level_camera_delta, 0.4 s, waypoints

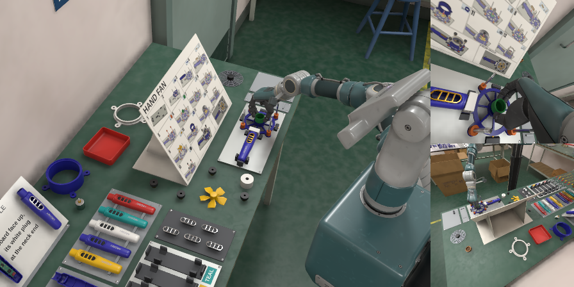R 216 1169 1272, -1 100 -1, -76 0 65, 27, tips 15 26 125, 23 68 125, 6 67 125, -10 43 56, -22 41 51. Base. Camera 1963, 4 72 69, 100 -5 0

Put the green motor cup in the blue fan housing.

R501508500500500500485t500508498i499496499m500497499r500500500l500500500 B500500500
